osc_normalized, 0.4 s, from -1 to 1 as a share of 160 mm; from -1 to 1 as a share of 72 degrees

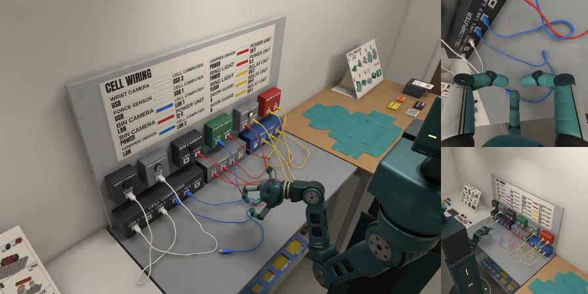R 68 -437 130, 27 -57 -78, -29 72 -63, 24, tips 0 -20 136, 17 10 137, -17 10 137. Base. Camera 687 14 976, -57 -55 -61, -70 71 1

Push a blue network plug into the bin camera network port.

[0.450, 0.279, -0.188, -0.026, 0.011, 0.233, 0.68, 0.000, 0.000, 0.000, 0.000, 0.000, 0.000, 0.000, 0.000, 0.000, 0.000, 0.000, 0.000]
